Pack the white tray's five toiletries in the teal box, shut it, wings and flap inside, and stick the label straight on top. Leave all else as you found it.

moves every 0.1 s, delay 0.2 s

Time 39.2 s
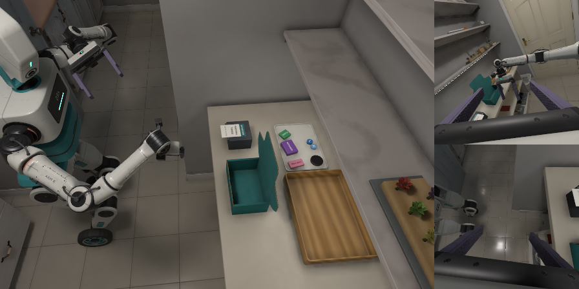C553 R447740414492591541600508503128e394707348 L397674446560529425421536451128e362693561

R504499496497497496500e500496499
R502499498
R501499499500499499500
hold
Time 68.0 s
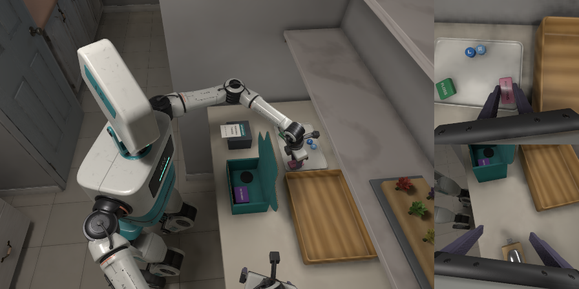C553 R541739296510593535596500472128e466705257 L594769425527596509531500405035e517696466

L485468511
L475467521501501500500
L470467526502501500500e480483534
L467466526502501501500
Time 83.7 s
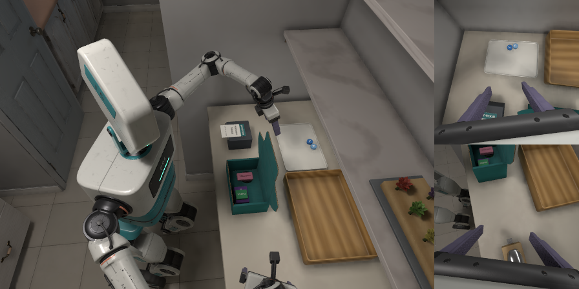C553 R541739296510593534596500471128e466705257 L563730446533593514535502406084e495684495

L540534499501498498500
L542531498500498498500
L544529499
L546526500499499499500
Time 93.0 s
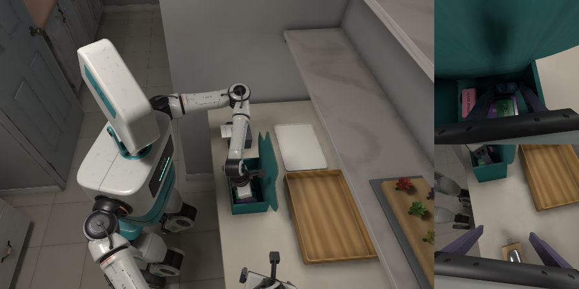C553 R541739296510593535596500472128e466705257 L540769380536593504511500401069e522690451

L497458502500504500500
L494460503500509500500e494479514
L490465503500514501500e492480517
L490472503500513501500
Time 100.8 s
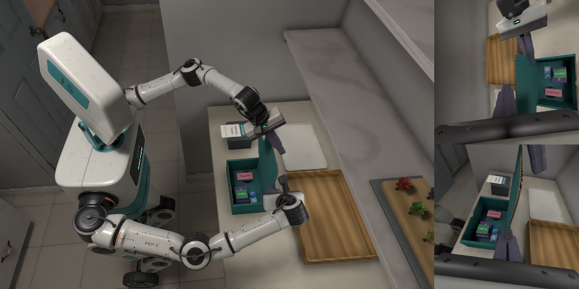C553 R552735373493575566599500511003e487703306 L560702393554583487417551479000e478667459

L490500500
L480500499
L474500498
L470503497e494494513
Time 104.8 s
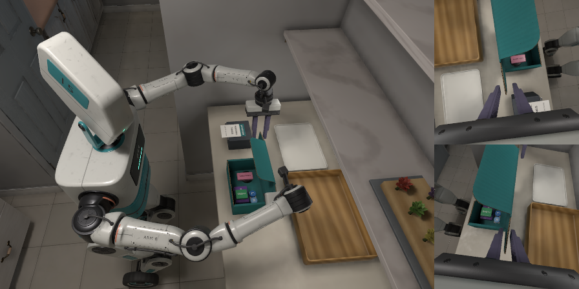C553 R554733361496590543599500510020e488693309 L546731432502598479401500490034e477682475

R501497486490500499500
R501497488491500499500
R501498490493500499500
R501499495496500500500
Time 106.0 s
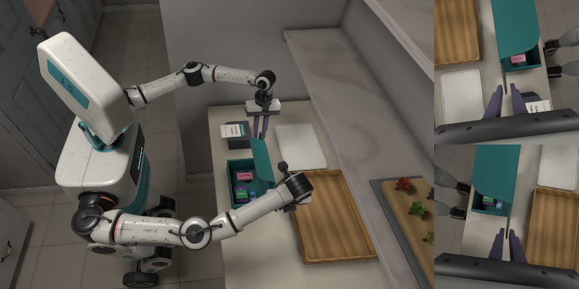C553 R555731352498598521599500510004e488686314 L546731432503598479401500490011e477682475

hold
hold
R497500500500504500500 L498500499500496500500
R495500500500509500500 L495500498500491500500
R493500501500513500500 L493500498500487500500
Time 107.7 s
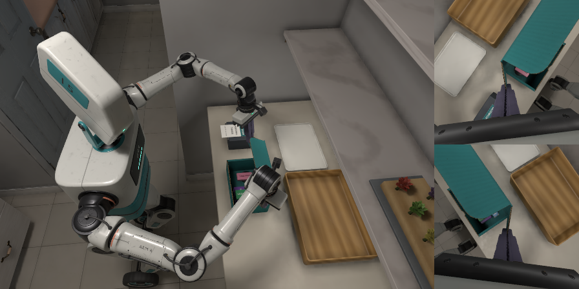C553 R544731355513598517581500441002e485695296 L536731427516598486433500425002e470679486

R493500509500518500500e501496502 L495500491500482500500
R493501509500518499500e500492500 L495501490500482499500
R493502509501518498500e500495499 L495502490500482497500
R493502509501518497500 L494503490500482496500
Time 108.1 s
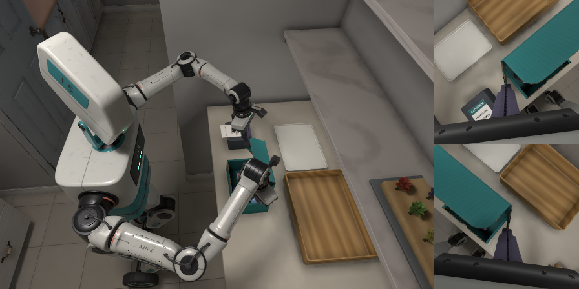C553 R540731359518598512558500418002e485695297 L533731423520598492461500408002e471677484

R493503509501517496500 L495503490499483495500
R493504509502517494500 L495504490499484494500
R493505508503516493500 L494505490499484492500
R492507507503514491500 L493507491499485490500
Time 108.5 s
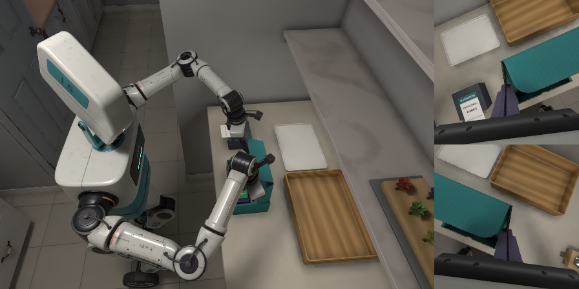C553 R537732363527596507533498406002e485694297 L531732418527596498488501401002e471676482

R492508506503512488500 L493509492499488488500
R492511504503508486500 L493511495500492485500
R492513501502504484500 L492513498500496484500
R492514500502501484500 L492514499501499484500e499503502
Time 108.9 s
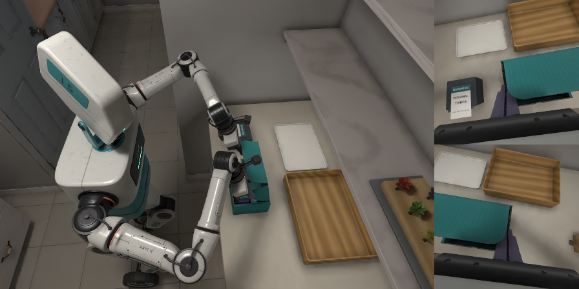C553 R533735366543590504511500401002e484698295 L528735414542590505510500401002e472675481

R493514499501500485500 L493514499501500484500
R495511499501500488500 L495511499501500488500
R497508500501500492500 L497507499501500492500
R499504501500500496500 L498504500500500496500
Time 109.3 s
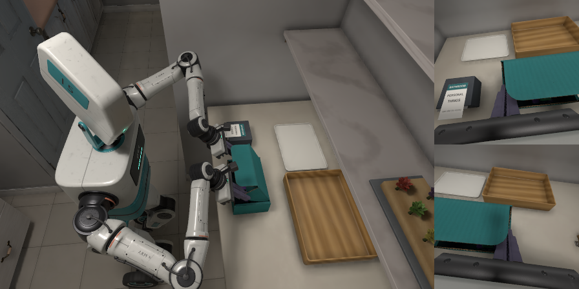C553 R530741366565576506508502400002e481705289 L525741414565576507513498401002e472677482

hold
hold
R500500500
L500500500500500500512
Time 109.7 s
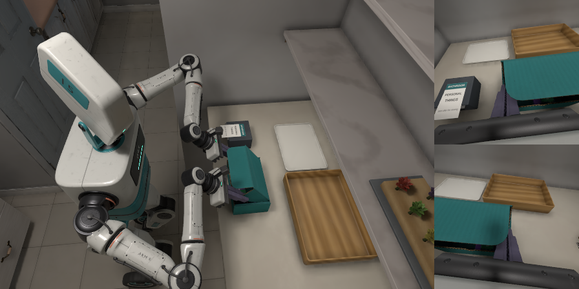C553 R529743366571570507508502400002e480707287 L524743414570571508513498401002e473679481

hold
hold
hold
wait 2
L498499500
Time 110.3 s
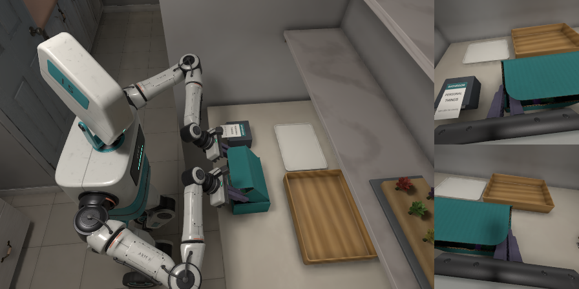C553 R529743366570571507508502400002e480707287 L524743414570571508513498401014e473679481

L490493499498501500500
L481485498497502500500
L472477497498505501500
L468472496499509503500e484480516
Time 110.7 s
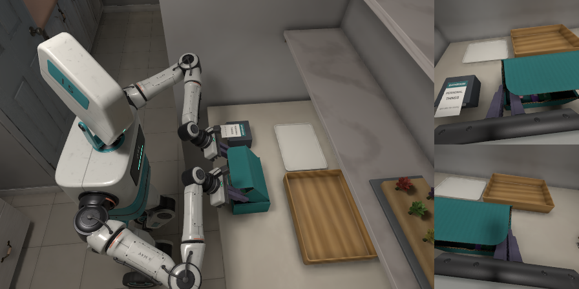C553 R529743366570571507508502400002e480707288 L521741413570571506512496401014e472678482

L473473496502513505500
L480475496504516506500
L487478496505517507500
L491480496505517507500
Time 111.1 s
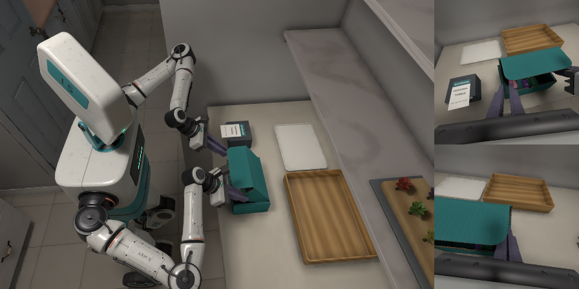C553 R529743366570571507508502400002e480707287 L508729411567574496497497400014e466671488

L495482496505517506500
L498483497504517506500
L501485497504517506500
L503487497504518506540
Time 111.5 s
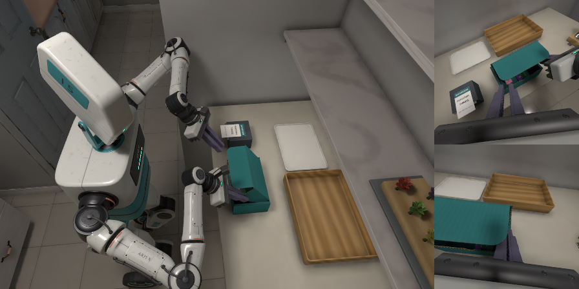C553 R529743366570571507508502400002e480707287 L505721410558580486474503404014e459668494

L506489496505518506540
L508490495505517505540
L510492493504517505540
L511494493504518505540
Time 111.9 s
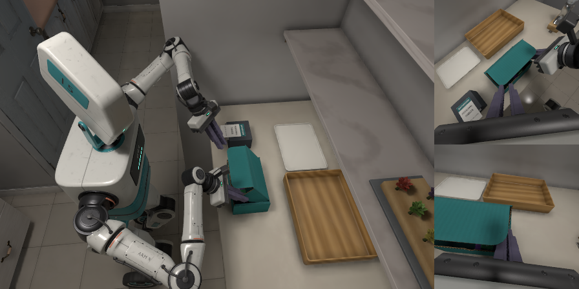C553 R529743366570571507508502400002e480707287 L507714408544587477446505416014e458669495

L513496492504518505530
L514497490505517505500e514497482
L514499489505517505500
L514500488505517504500
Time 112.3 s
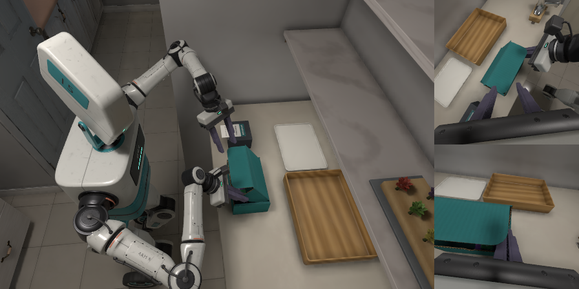C553 R529743366570571507508502400002e480707288 L512712405529592473425504434060e462669491

L515501486505517504500
L515502485505517505500
L514504484506517505500
L514505483506517504500
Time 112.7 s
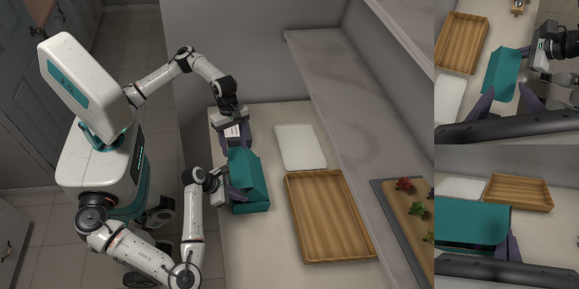C553 R529743366570571507508502400002e480707288 L518712399514596474410502457067e470669480

L514506482506517504500
L513509483506515504500
L508516487504511503500
L504521492503506502500
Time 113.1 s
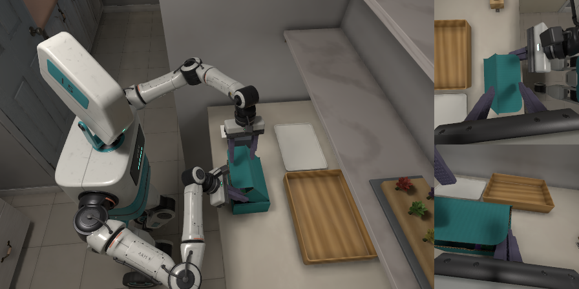C553 R529743366570571507508502400002e480707288 L525714391500598481402496482067e478669462

L501521497501503500500
L498517499
L498510501
hold
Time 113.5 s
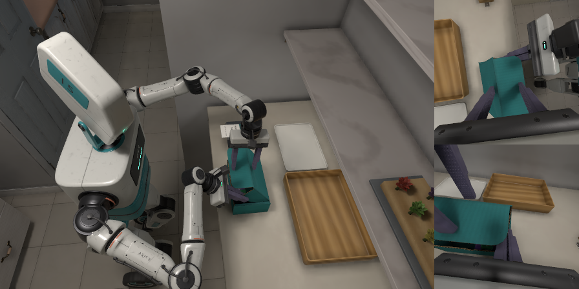C553 R529743366570571507508502400002e480707288 L526723388496599485401494491067e481673454

hold
hold
R500499500500501501512
hold
hold
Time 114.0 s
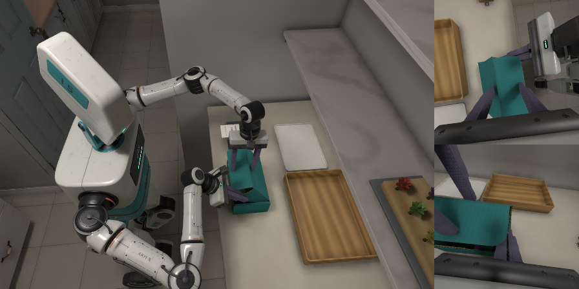C553 R529743366571570507508501400002e480707287 L526724388496599484401495491067e481673455

hold
R496496501501500501500
R487489500502499501500
R481483496503498501500
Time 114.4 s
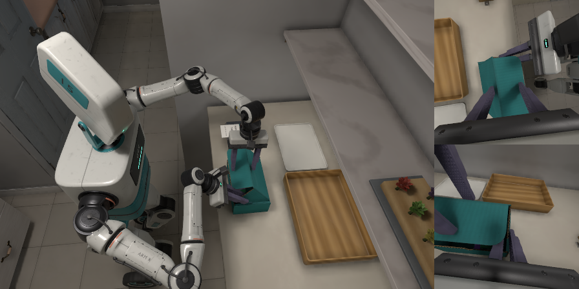C553 R529743366571570507508502400014e480707287 L526724388496599484401495491068e481673455

R480483489504498501500
R486489480504498501500 L499504499
R497497472502498501500 L499504499500499498500
R509500474499495501500 L498504500500499497500
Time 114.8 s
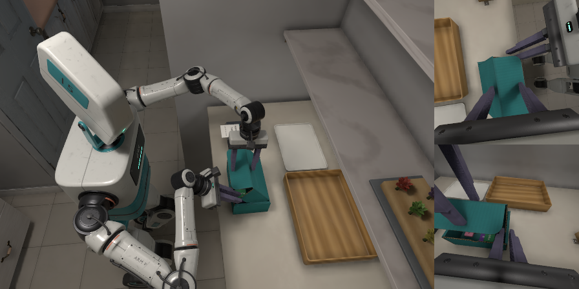C553 R521736363570570513511507401014e478705282 L525724388496599484401495491067e481674455

R520499484498489501500 L498504500500499497500
R527497494498484502500 L498504500501499497500
R529496500498482501500e490491489 L498504500501500497500
R528496504497482501500e497493495 L498504500500500497500
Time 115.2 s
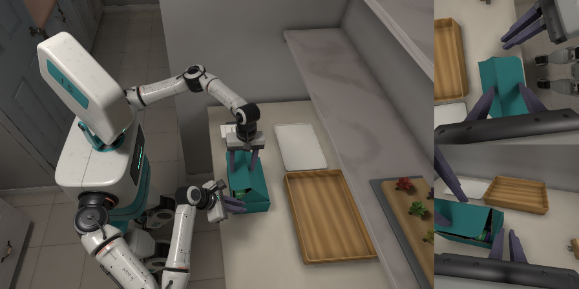C553 R527736354567571520523506403014e468704269 L525726388501599485401499489067e481674458

R526496507497482501500 L498504500500499497500
R526497509498482501500 L499504500500499497500
R525498510498481501500 L498504499500500498500
R523499512497481501486 L498505499500500498500
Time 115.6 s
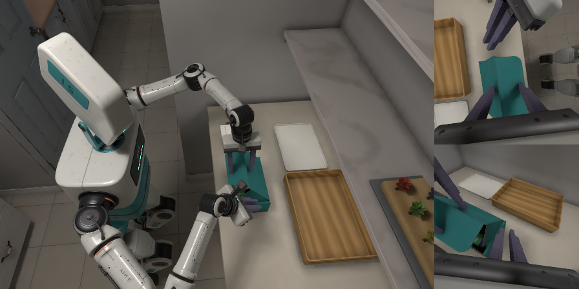C553 R539734356558574535549503413014e466702267 L524727388506599486401505489067e480674460

R521499514497482501500 L498505500500500497500
R520500516497482501500 L498505500500499497500
R519501518496482501500 L498505500500499498500
R518502520496482501500 L499505500500500497500
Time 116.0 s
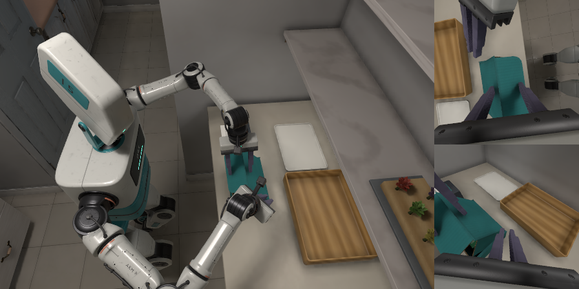C553 R549733362544577547571502430014e472701274 L523729388511598486401510488067e479674462

R516503521497482502500 L499505500501500497500
R514504523497482502500 L499505500501499497500e499497502
R511506525497482501500 L499505500500499497500e499497503
R507509527497482500500 L498505500500500498500
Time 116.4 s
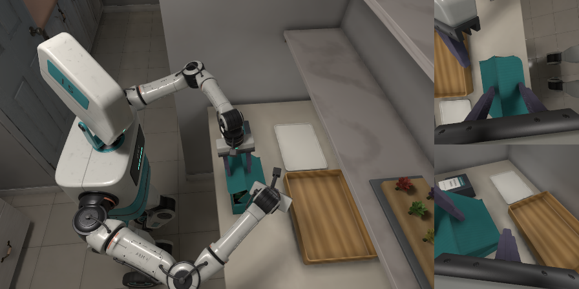C553 R556734370529580552586501450000e481700287 L523730388515598487402514488067e479674463

R505512529497483500500 L498505500500500498500
R501515532498483500500 L499504499500500498500
R495518533498483499500
R493518528498485499500
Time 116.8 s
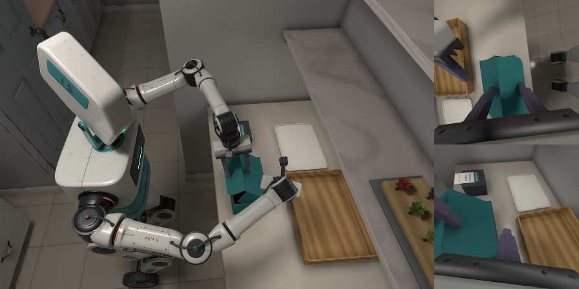C553 R559738382512583555597502476000e488698307 L522732388520597488403519487068e478673465

R494514522499489499500
R496509514499494499500
R498504505
hold
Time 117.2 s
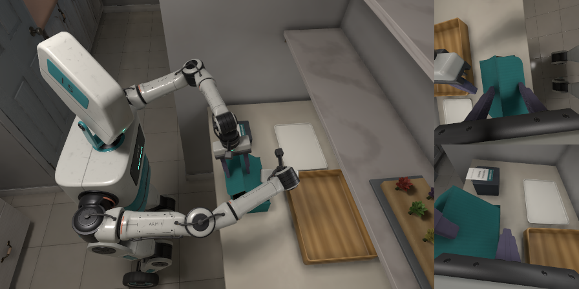C553 R556745396500584555600500500000e489698325 L522732388521597488403519487067e478673465

hold
hold
R500511501
R500520501500499500500 L500501500
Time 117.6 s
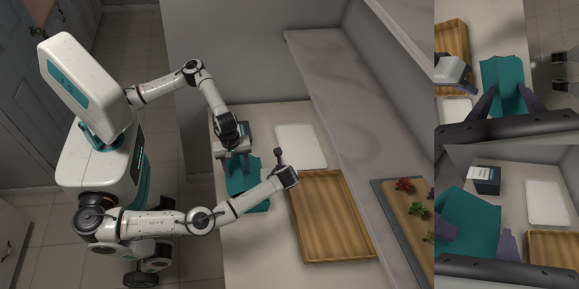C553 R556746396500584554600500500000e489698326 L522732388521597488403519487067e478673465

R497519500
R493513500 L501502500
R495507499 L505506501500499498500
L510511501500499496500
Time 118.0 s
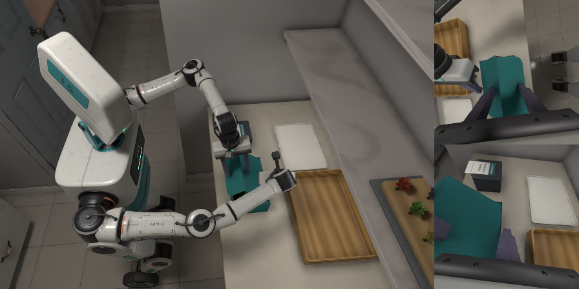C553 R554753397499584554600500501000e489701326 L522732388521597487403519487067e478673465

L512514502500499496500
L511514502
L509512501501499497500
L508511501501499495500
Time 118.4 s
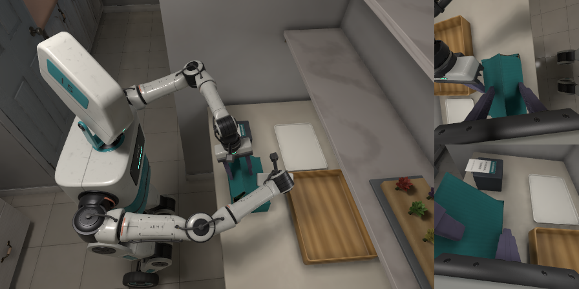C553 R554754396499584554600500501000e489703323 L525736388525596488404523486067e479675465

L505510500500499495500
L504509500500500495500
L502507500500500495500
L501505500500499495497
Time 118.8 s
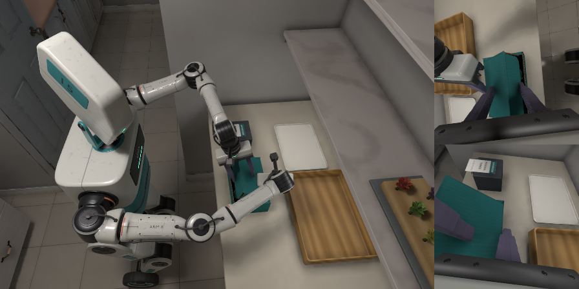C553 R554754396499584554600500501000e489703323 L528741388531594489406530485068e479676465

L500505500500499496509
L499505500500499497500
L497506500500500498490
L496506500
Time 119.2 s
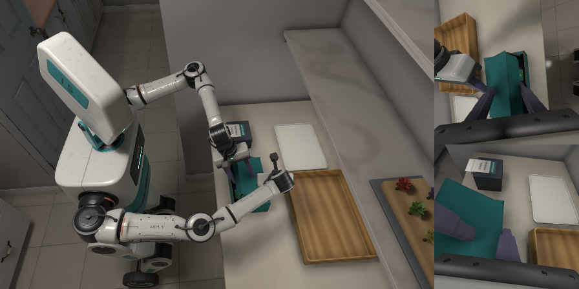C553 R554754396499584554600500501000e489703323 L528743388538592490408537484066e479677466

L496505500500500503497
L497503500500500505500
L496502500500500505508
L496503499500500505500
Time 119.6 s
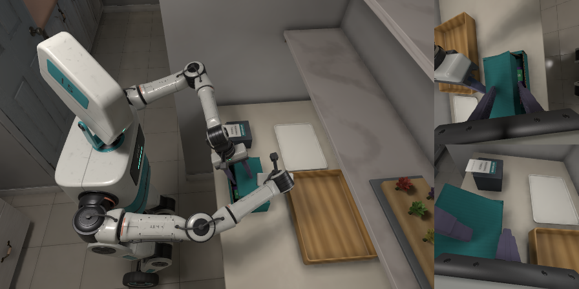C553 R554754396499584554600500501000e489703323 L527744388538592490408537485059e479677467

hold
hold
hold
hold
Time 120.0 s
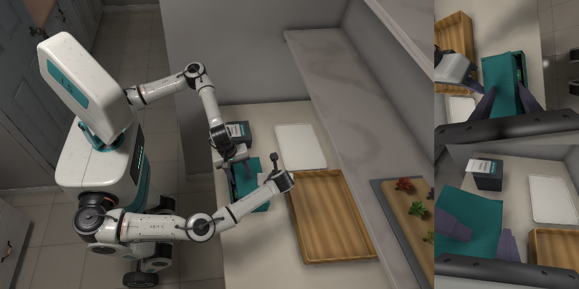C553 R554754396499584554600500501000e489703323 L527744388535593490407533485059e479677466

hold
L500501500499500501497
hold
hold
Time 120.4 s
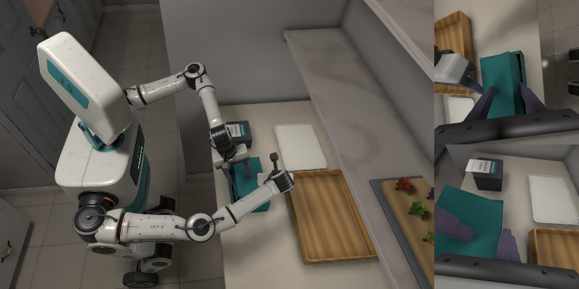C553 R554754396499584554600500501000e489703323 L526745388534594490407532485068e479677466

R503494493 L500501500500500500508
R506488485 L499501500
R505483474 L498501500500501503500
R501481466 L497502500500501505500
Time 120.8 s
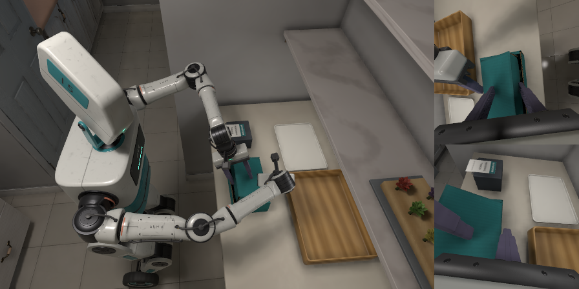C553 R555752394500584554600500501000e489702323 L526745388534593489407532485066e479678466

R499481460 L498501500500501505500
R496483458 L497502500499501505500
R493487457 L496503499499501506500
R490491456 L496504499500501506500
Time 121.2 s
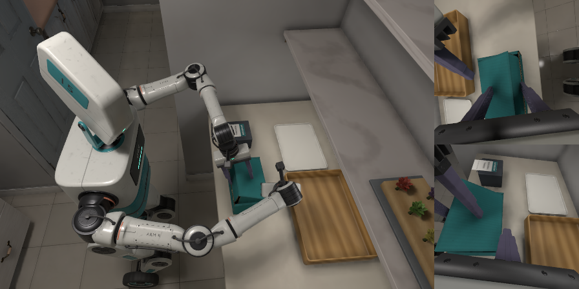C553 R555744379500584554600500501000e489699312 L526744388528595489405527486076e479678466

R490493458 L496504500500501506500
R490494462 L497504500499500506500
R492495471 L497504500499500506500
R495497479 L498504500500501506500
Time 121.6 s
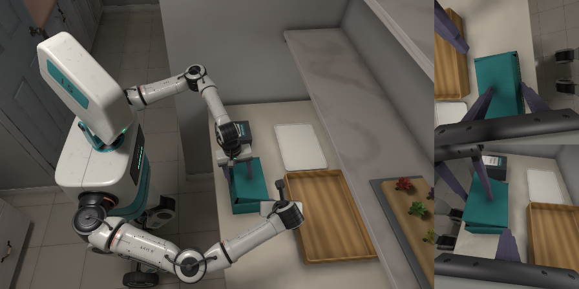C553 R552740360500584554600499501000e485699296 L524745388521597488403519487075e480679465

R498499490 L497505500500501506500
R499500497 L498505500499501506500
L498505500499501506500
L498505500500501505500
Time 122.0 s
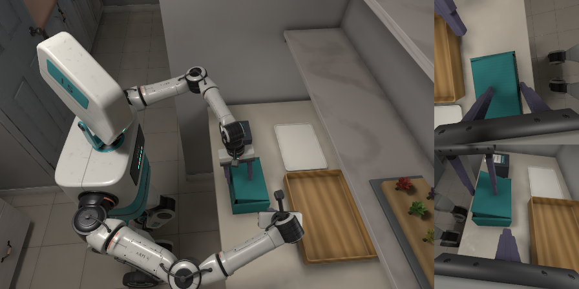C553 R550739352500584554600500501000e482699289 L524746388513598487401511488075e481681464

L498505500500501505500
L498505500499501506500
L498505500499500506500
L499505500500500506500
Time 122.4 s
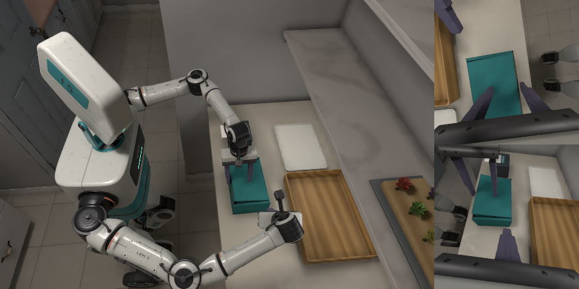C553 R550739352499584554600500501000e482699289 L523748388505599486401504489075e481683463

L499505500500501506500
L499505500500501505500
hold
hold
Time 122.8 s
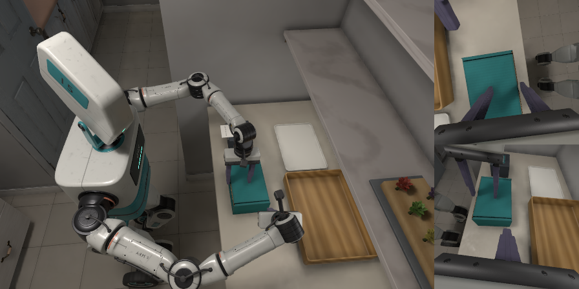C553 R550738352499584554600500501000e482699289 L523749388497599485401496490075e482685461

hold
L499491500
L499478500
L500466500
